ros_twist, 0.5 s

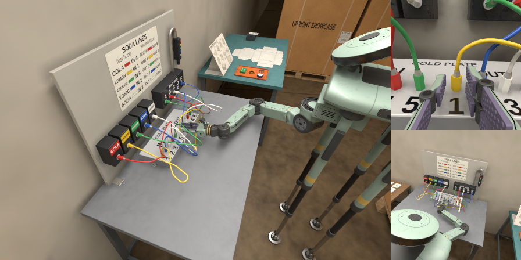R 839 265 78, 96 21 -16, 22 -98 2, 29. Base. Camera 249 1035 915, 41 -62 -66, -84 -55 -1

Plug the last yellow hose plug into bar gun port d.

twist: {linear: {x: -0.153, y: -0.033, z: 0.035}, angular: {x: -0.18, y: 0.94, z: 0.14}}
gripper: {position: 0.032}
cmd_vel: {linear: {x: 0.000, y: 0.000}, angular: {z: 0.000}}
